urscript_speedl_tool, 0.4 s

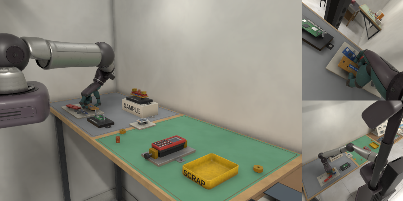R -317 362 1240, 0 100 0, -80 0 -60, 21, tips 17 21 107, 17 71 107, 6 43 64, -9 41 57, -21 41 52. Base. Camera 379, 0 25 97, 100 1 0

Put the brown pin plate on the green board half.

speedl(in_tool([0.050, 0.011, -0.104, 0.00, 0.00, 0.00]), a=5)
rq_move(239)
set_thumb([0.000, 0.000, 0.000])
set_index([0.000, 0.000, 0.000])
set_middle([0.000, 0.003, -0.004])
set_ring([-0.001, 0.002, -0.002])
set_little([-0.001, 0.002, -0.002])
set_base([0.000, 0.000, 0.000])
